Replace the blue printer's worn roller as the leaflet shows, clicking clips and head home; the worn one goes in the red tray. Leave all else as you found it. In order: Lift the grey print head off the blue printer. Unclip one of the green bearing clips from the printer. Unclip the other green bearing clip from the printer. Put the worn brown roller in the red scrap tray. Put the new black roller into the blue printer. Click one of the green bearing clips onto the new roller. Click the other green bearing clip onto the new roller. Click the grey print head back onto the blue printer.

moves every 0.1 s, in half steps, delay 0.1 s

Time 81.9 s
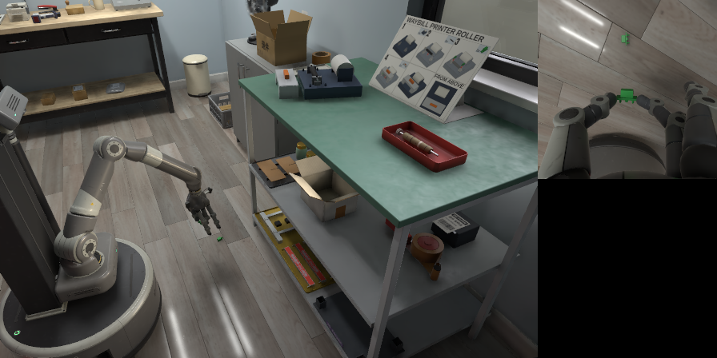C534 R405814614501600500578499437033t500470676i530600675m500526678r470599675e338686574

R503428496500464502500
R503430496500462500500
R503430496498462500500
R503428496498464502500
R503428496500464502500
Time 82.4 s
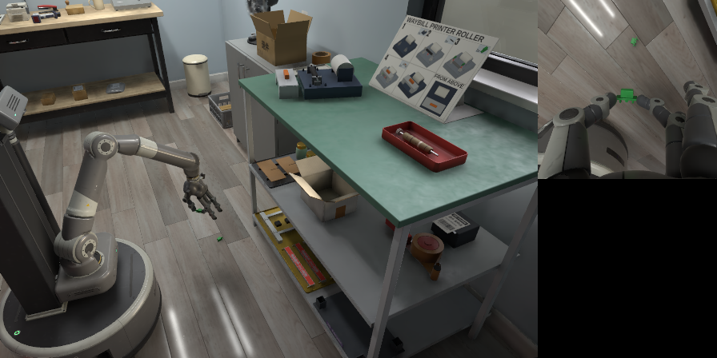C534 R405794613501600500595499469033t500470676i530600675m500526678r470599675e336676564

R503428496500464500500
R501428496498464500500
R503428496498464502500
R503430496500462502500
R503430496500462502500
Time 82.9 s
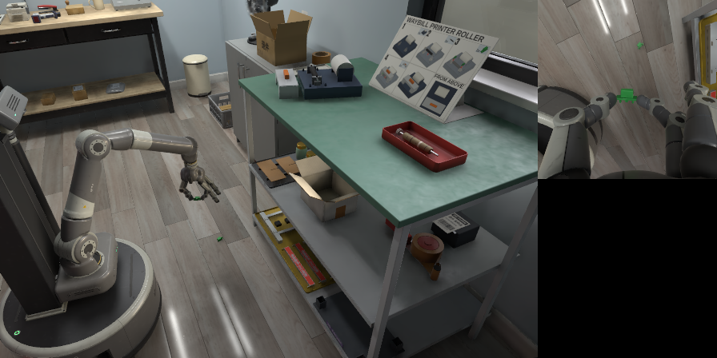C534 R406774612501600500600499505033t500470676i530600675m500526678r470599675e334670554

R503432496498466500500
R503438496498470500500
R500450498500474502500
R502468498500482502500
R500484500500492500500
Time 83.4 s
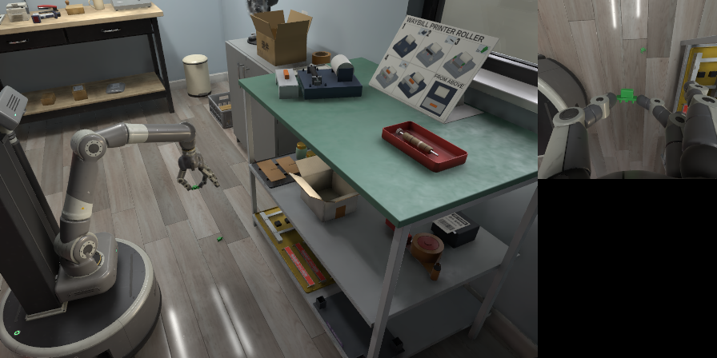C534 R406757611500600500594500534033t500470676i530600675m500526678r470599675e333666548

R500494500
hold
hold
hold
R500498500e495500507
R500492500e495494507
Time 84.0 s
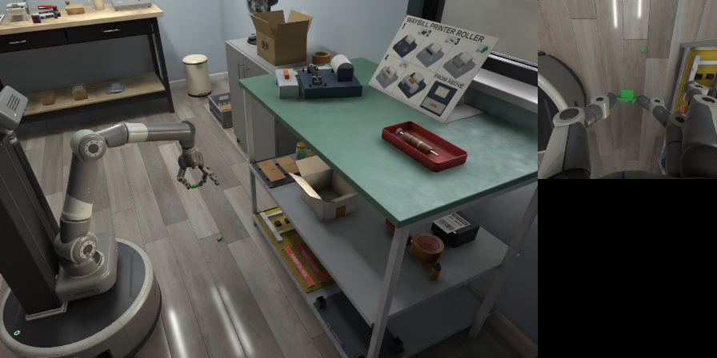C534 R406756611500600500593500536033t500470676i530600675m500526678r470599675e333666547

R498484500e500486502
R500476500e502476500
R500468500e502468500
R500462500e500462500
R500456500e500460500
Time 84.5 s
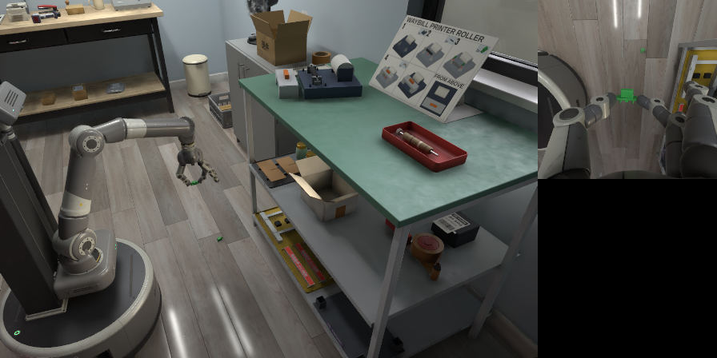C534 R406750611500600500593500536033t500470676i530600675m500526678r470599675e333661548

R500448500e500458500
R500450500e500458500
R500458500500498500500e500460500
R500464498e502462500
R500462498e500462500
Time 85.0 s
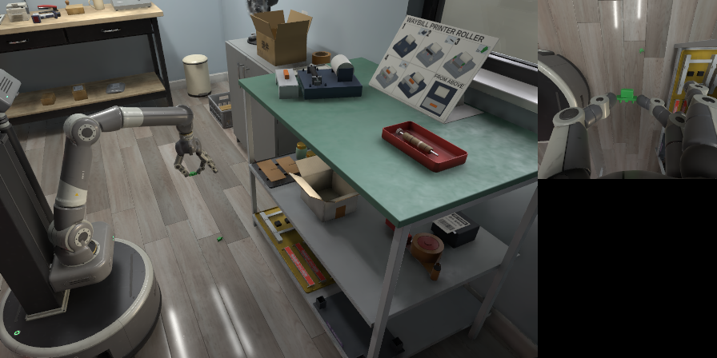C534 R406738611500600500593500536033t500470676i530600675m500526678r470599675e333650548

R500462500e500462500
R500460500e500462500
R500460500e500462500
R500462500e500462500
R500464500e502462502
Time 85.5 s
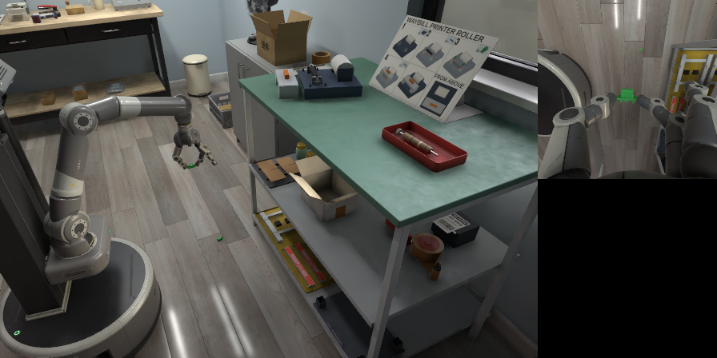C534 R406727611500600500593500536033t500470676i530600675m500526678r470599675e333639548

R500464500e502460502
R500460500e500460500
R500460500e500460500
R500458500e500460500
R500460500e500460500
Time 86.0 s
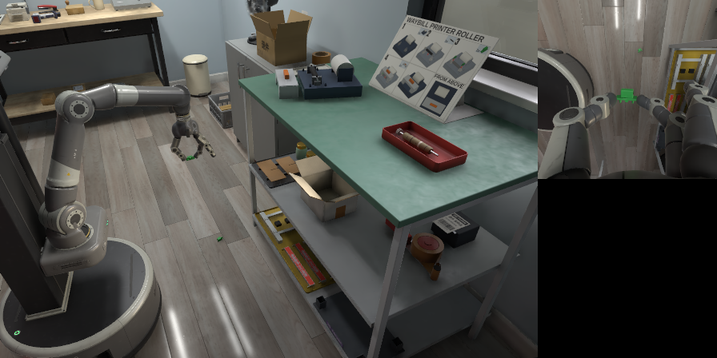C534 R406716611500600500593500536033t500470676i530600675m500526678r470599675e333628548

R500462500e500460500
R500460500e500460500
R500458498e500460500
R500460498e500460500
R500462500e500460500
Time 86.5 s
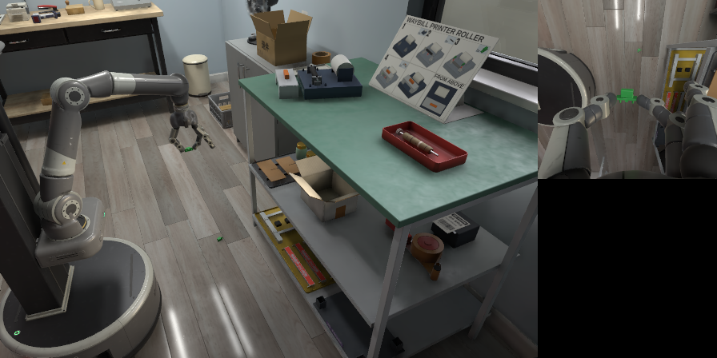C534 R406705611500600500593500536033t500470676i530600675m500526678r470599675e333617548

R500460500e500460500
R500460500e500460500
R500460500e500460500
R500460500e500460500
R500460500e500460500
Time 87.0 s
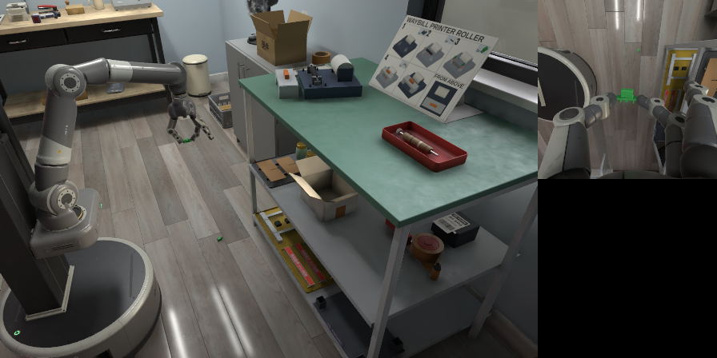C534 R406694611500600500593500536033t500470676i530600675m500526678r470599675e333606548

R500460500e500460500
R500462500e500460500
R500468500e502462502
R500476500e502466502
R500484500e500476502
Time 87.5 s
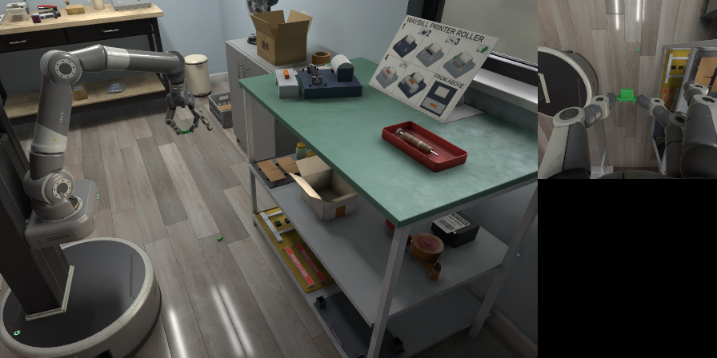C534 R406683611500600500593500536033t500470676i530600675m500526678r470599675e333595548

R498490500e500490500
hold
hold
hold
hold
R500496500
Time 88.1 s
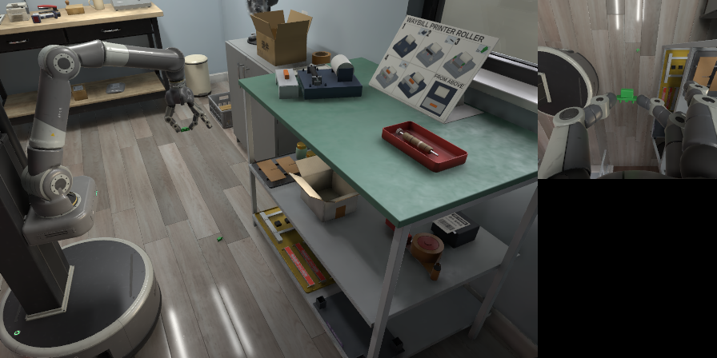C534 R406681611500600500593500536033t500470676i530600675m500526678r470599675e333592548

R500490500e500492500
R500482500e502482502
R500476500t500509497m500488497e502474502
R500468500e500468500
R500460498e500464500
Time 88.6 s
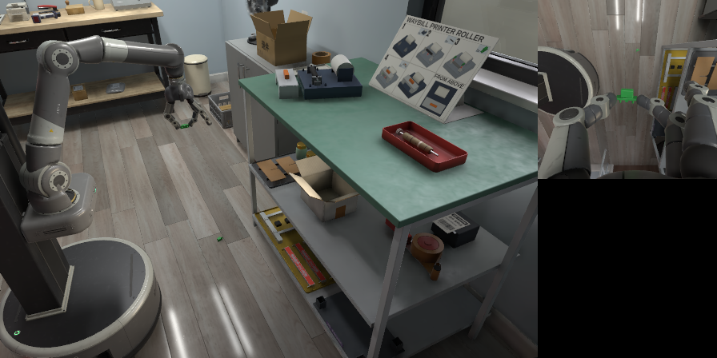C534 R406676611500600500593500536033t500470676i530600675m500526678r470599675e333588548

R500454498e500460498
R500450500e500460498
R500456500e500462500
R500462500e500462502
R500464500e502462502
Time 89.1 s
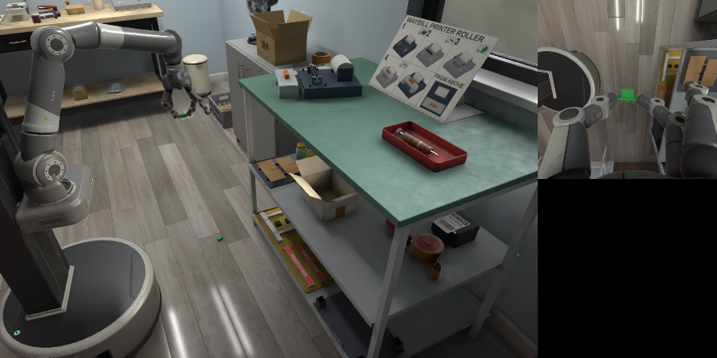C534 R406664611500600500593500536033t500471675i530600675m500527678r470599675e333577547

R500460500e502460500
R500458498e500460500
R500460500e500460500
R500460500e502460500
R500462500e502460500
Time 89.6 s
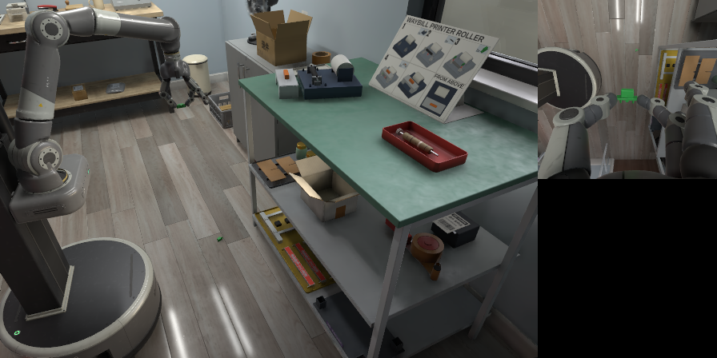C534 R406653611500600500593500536033t500471675i530600675m500527678r470599675e333566548

R500460500e500460500
R500460500e500460502
R500456500e500460500
R500458498e500460500
R500462498e500460500
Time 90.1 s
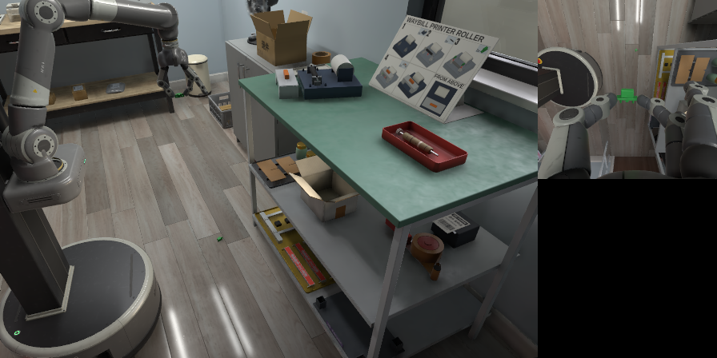C534 R406641611500600500593500536033t500471675i530600675m500527678r470599675e333555548

R500464500e502460502
R500460500e502460502
R500456500e500460500
R500460500e500460500
R500462500e500460500
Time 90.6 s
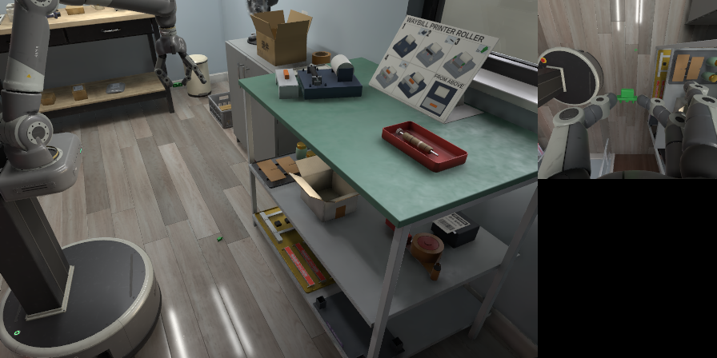C534 R406630611500600500593500536033t500471675i530600675m500527678r470599675e333544548

R500462500e500460500
R500458500e500460500
R500458500e500460500
R500460500e500460500
R500460498e500460500
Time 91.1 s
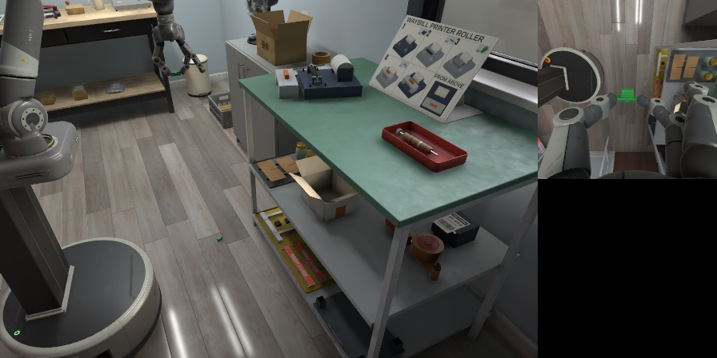C534 R406619611500600500593500536033t500471675i530600675m500527678r470599675e333533548

R500460498e500460500
R500460500e500460500
R500462500e500460500
R500468500e502460502
R500476500e502466502
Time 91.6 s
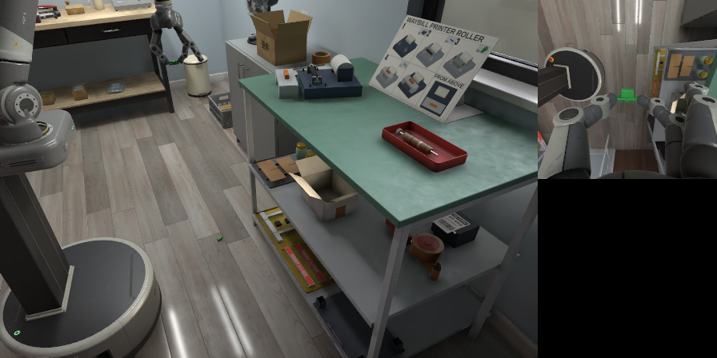C534 R406609611500600500593500536033t500471675i530600675m500527678r470599675e333521548

R500484500e500480502
Re500494500
hold
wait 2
B501500500
B506500500
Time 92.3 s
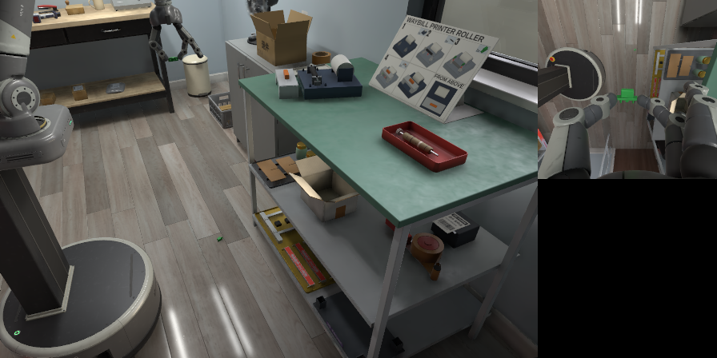C534 R406606611500600500593500536033t500471675i530600675m500527678r470599675e333517548

B515500500
B524500500
B532500500
R500500500 B539500500
B546500500
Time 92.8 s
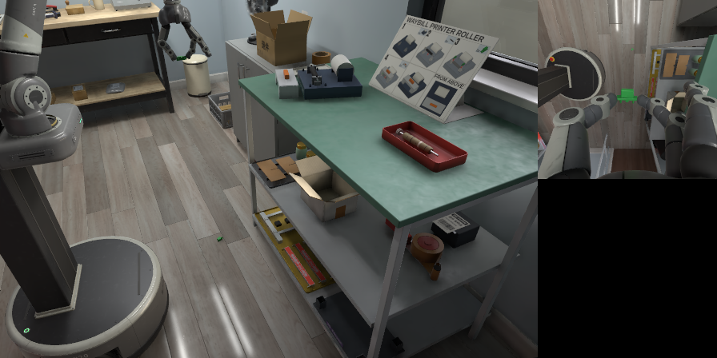C534 R416606614500600500593500536033t500471675i530600675m500527678r470599675e342517551

B553500500
B558500500
B562500499
B565500499
B567500500
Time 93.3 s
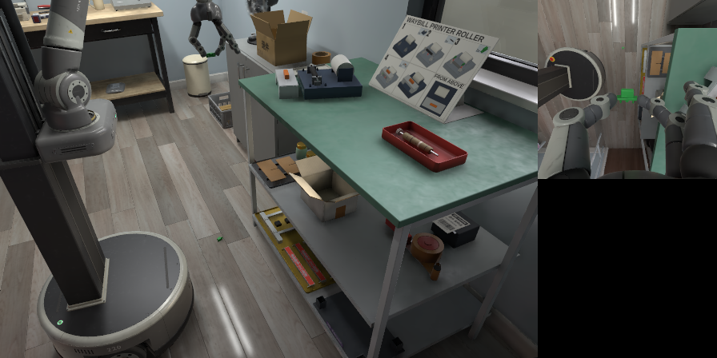C534 R445606622500600500593500536033t500471675i530600675m500527678r470599675e371516559

B568500500
Rt500508498m500486496 B568500500
B567500499
B564500499
B561500500
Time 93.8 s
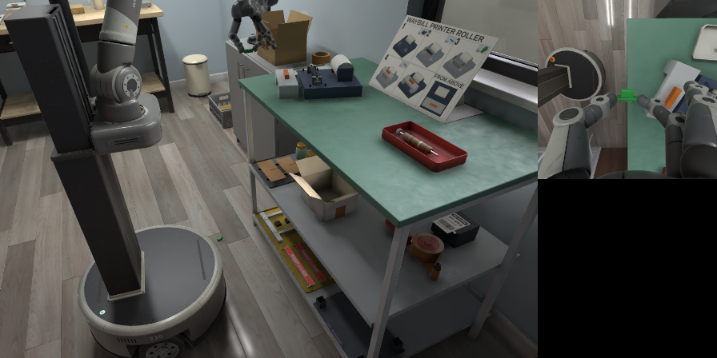C534 R481606632500600500593500536033t500470675i530600675m500526678r470599675e407516569

B556500500
B551500500
B544500500
B537500500
B529500500
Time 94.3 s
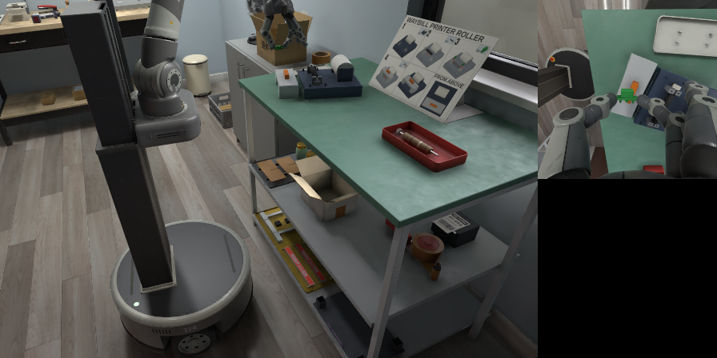C534 R510606640500600500593500536033t500470675i530600675m500526678r470599675e436517577

B521500500
B512500499
hold
hold
hold
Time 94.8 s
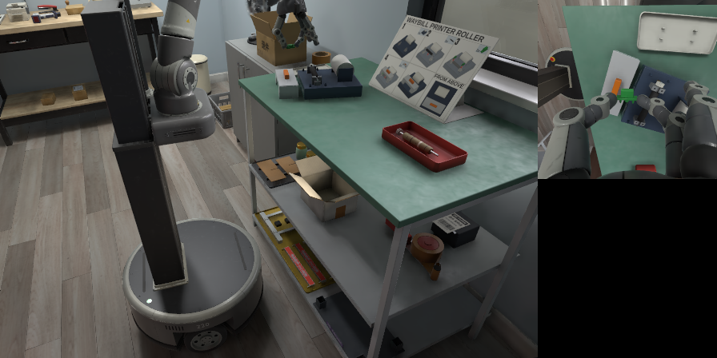C534 R520606643500600500593500536033t500470675i530600675m500526678r470599675e446517580

hold
R508504515498490500500
R515506531498480500500
R522510540496474497500
R526512543496470497500
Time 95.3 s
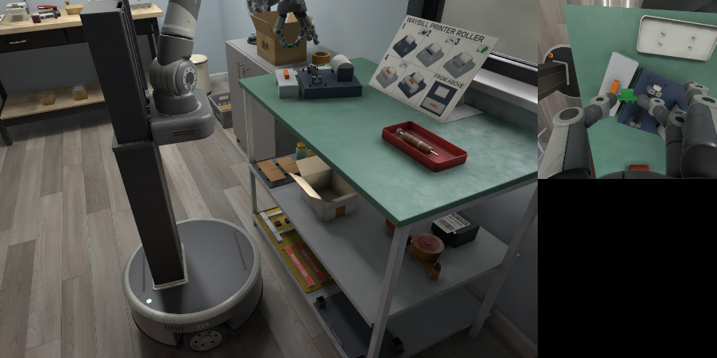C534 R521606645500600500591500541033t500470675i530600675m500526678r470599675e448518583

R526512543496468497500
R528512543497468495500
R530510539497468495500
R531510537497468495500
R533512536497468495500
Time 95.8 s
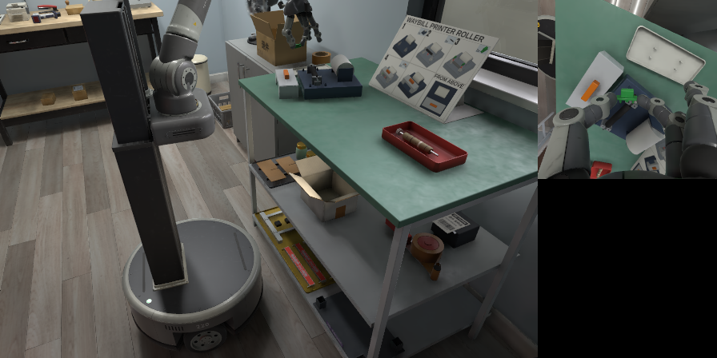C534 R529610658504600496573500568033t500470675i530600675m500526678r470599675e455527593

R533514534499468496500
R536514530499468496500
R538512528499468496500
R540514527499468496500
R543514521499470494500
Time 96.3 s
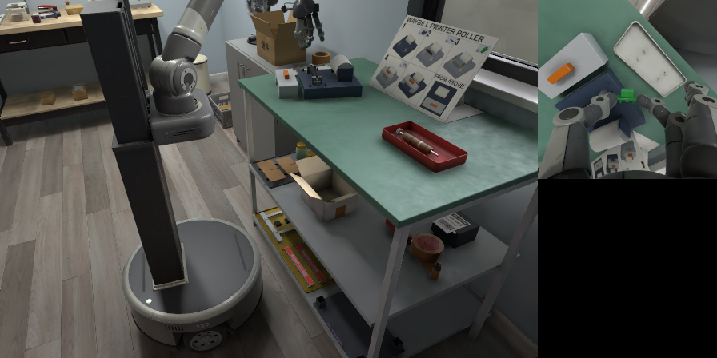C534 R539613667509599495548500588033t500470675i530600675m500526678r470599675e464537600

R544514517499470494500
R546514513499468494500
R549516510501468494500
R550514506501468494500
R549512500501468494500
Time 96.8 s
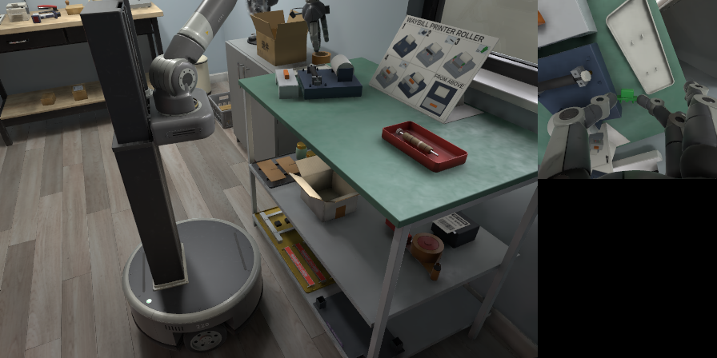C534 R552618672515599497519500598033t500470675i530600675m500526678r470599675e472546604

R547512497501468494500
R548514493501468494500
R548512489501468494500
R547512485501468494500
R545512483501470494500
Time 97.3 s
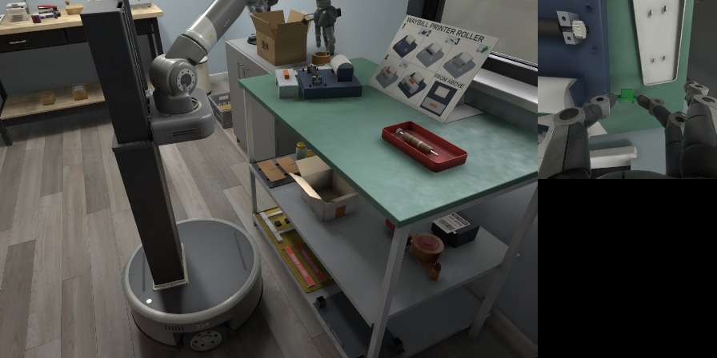C534 R565621671520598502488500599033t500470675i530600675m500526678r470599675e479551602

R546512481503470494500
R546510479503468494500
R544510475503468494500
R544510475503468494500
R541508474503472496500
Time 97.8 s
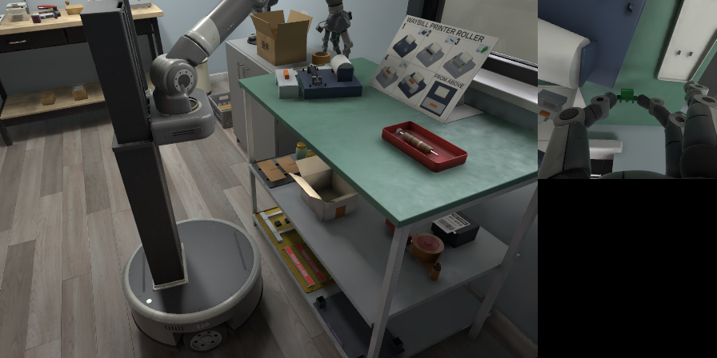C534 R578625665522597510458500591033t500470675i530600675m500526678r470599675e486552596

R534510477503476496500
R523518483503484496500
R511522492
R502514498500498500500
hold
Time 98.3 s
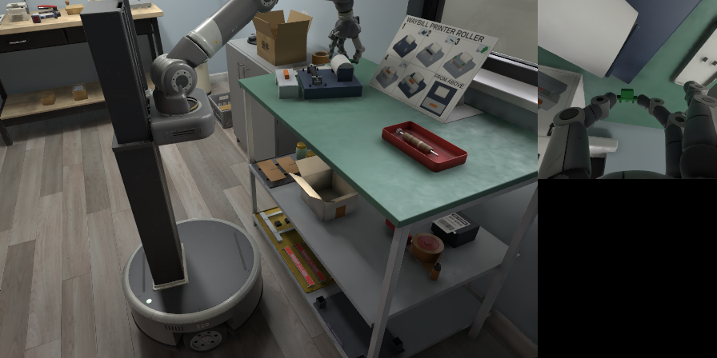C534 R586629660523596516442500582033t500470675i530600675m500526678r470599675e491553590

hold
hold
hold
R500516502
R502528502
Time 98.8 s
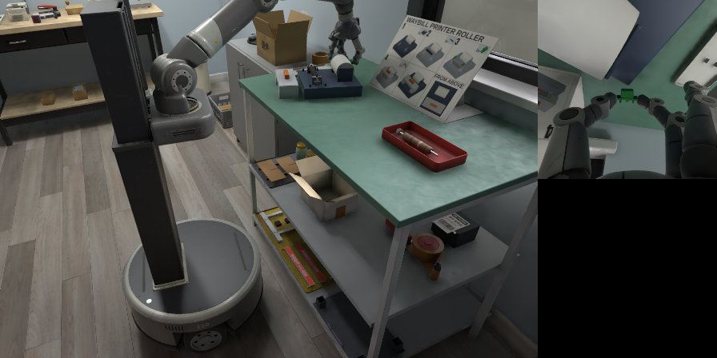C534 R586630660523596516442500581033t500470675i530600675m500526678r470599675e491554590

R503524505
R505512505
R506512503
R506514503
R504514503
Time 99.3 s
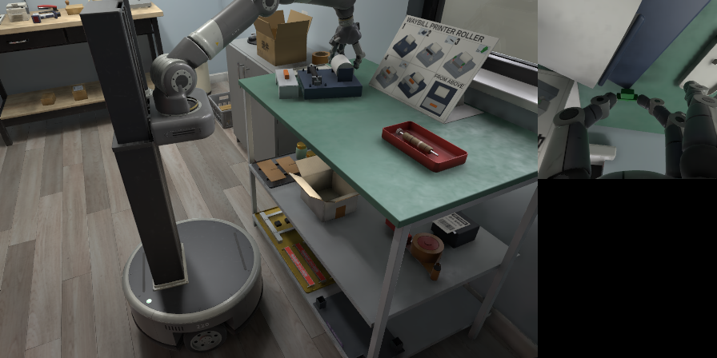C534 R587635661522596516442500581033t500470675i530600675m500526678r470599675e493557591

R502514502
R500514500
R500514500
R498514498
R498514498
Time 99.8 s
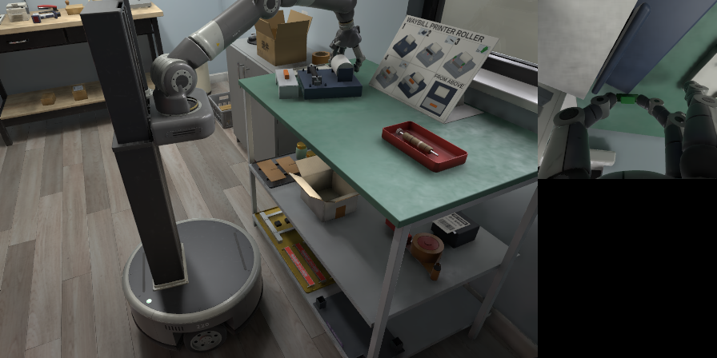C534 R587638662522596516442500581031t500470675i530600675m500525678r470599675e493559592

R500510500
R504508503
R507506505
R507502505
R506498503
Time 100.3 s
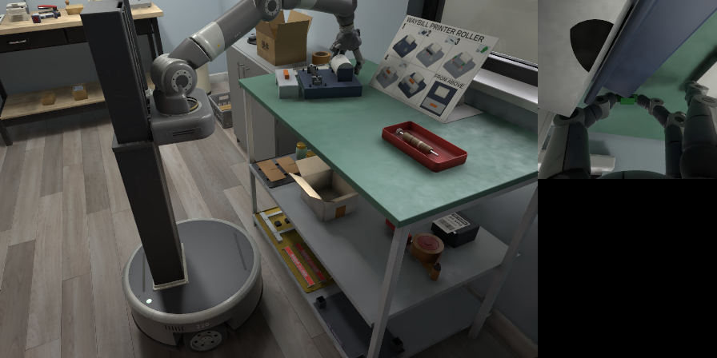C534 R588641662522596516442500581032t500470676i530600675m500526678r470599675e494561593

hold
hold
hold
R500468500
R498440502500498500500
R483440505497490504500
